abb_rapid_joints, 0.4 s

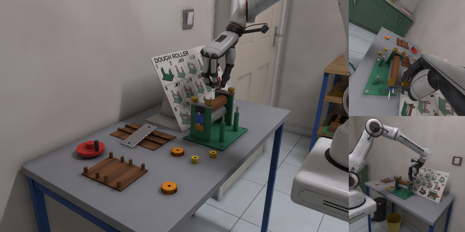R joints 29 20 95 12 89 -137, 565 -134 170, -1 0 -100, 37 93 0, 15, tips 21 47 176, 33 82 178, 9 84 178, -15 61 79, -31 60 72. Torso joints 483. Base. Camera 51 882 496, 54 -76 -38, -81 -58 1
MoveAbsJ [29.2,20.0,95.3,12.0,88.8,-137.1], vmax, fine, tool0;
g_MoveTo 14.6;
Set_thumb [21.0,47.0,176.3];
Set_index [33.2,82.0,178.1];
Set_middle [8.6,83.7,177.8];
Set_ring [-14.5,60.6,79.4];
Set_little [-31.3,59.6,72.2];
Set_torso [482.7];
Set_base [0.0,0.0,0.0];

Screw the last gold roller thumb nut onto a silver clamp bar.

MoveAbsJ [28.9,6.9,112.4,28.2,58.4,-103.6], vmax, fine, tool0;
g_MoveTo 0.0;
Set_thumb [23.0,59.0,173.3];
Set_index [32.4,74.8,176.0];
Set_middle [8.6,79.6,176.7];
Set_ring [-14.8,61.0,78.9];
Set_little [-30.8,59.5,72.2];
Set_base [0.0,0.1,0.0];
